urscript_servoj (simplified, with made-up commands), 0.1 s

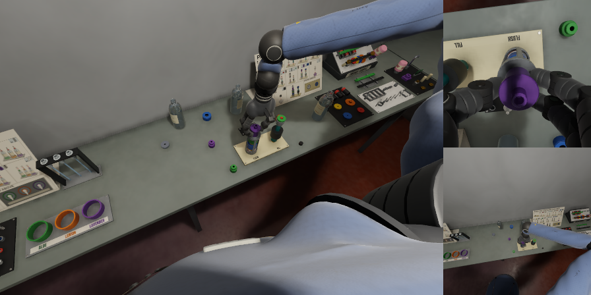R joints 95 60 -118 121 -67 -9 64, 591 -363 180, 0 2 -100, 10 99 2, 27, tips 0 -27 176, 15 24 178, -15 22 178. Torso joints 907. Base. Head -21 57. Camera 123 -34 889, 51 -19 -84, -36 -93 0
servoj([1.6595, 1.0391, -2.0582, 2.1052, -1.1779, -0.1609, 1.1208])
rq_move(210)
set_thumb([0.000, -0.027, 0.176])
set_index([0.015, 0.024, 0.178])
set_middle([-0.015, 0.022, 0.178])
set_torso([0.907])
set_base([0.000, 0.000, 0.0000])
set_head([-0.3630, 0.9895])

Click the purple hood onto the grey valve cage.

servoj([1.6609, 1.0382, -2.0587, 2.1073, -1.1820, -0.1606, 1.1248])
rq_move(202)
set_thumb([0.000, -0.030, 0.175])
set_index([0.015, 0.027, 0.177])
set_middle([-0.015, 0.025, 0.177])
set_base([0.000, 0.000, -0.0002])
set_head([-0.3602, 0.9888])
